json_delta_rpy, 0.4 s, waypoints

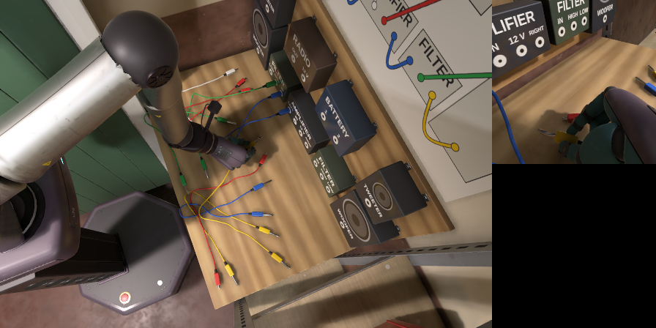R 568 53 37, 60 24 -77, 38 -93 0, 1, tips 18 36 125, 16 59 126, 6 45 63, -10 41 57, -22 41 52. Base. Camera 404 -233 892, 15 27 -95, 92 -38 4

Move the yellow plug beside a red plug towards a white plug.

{"arm": {"position": {"x": -2.3, "y": 0.7, "z": 7.3}, "rotation": {"roll": -0.1, "pitch": 0.0, "yaw": 1.0}, "grip": 0.00, "thumb": {"thumb_x": 0.6, "thumb_y": 11.9, "thumb_z": -3.6}, "index": {"index_x": 1.2, "index_y": -11.4, "index_z": -3.0}, "middle": {"middle_x": 0.0, "middle_y": 0.0, "middle_z": -0.2}, "ring": {"ring_x": 0.1, "ring_y": 1.9, "ring_z": -0.9}, "little": {"little_x": 0.1, "little_y": 0.9, "little_z": -1.0}}, "base": {"forward": 0.2, "left": 0.0, "turn_left": 0.0}}
